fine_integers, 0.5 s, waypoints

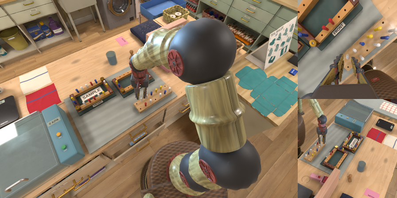R 499 120 105, 0 1 -100, -31 -95 -1, 26. Camera 40 177 841, 49 -11 -86, -22 -97 0
49926,11960,10526,-30962,4992,-24,2640

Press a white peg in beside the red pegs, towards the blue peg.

49953,11927,10103,-31014,4969,18,2641
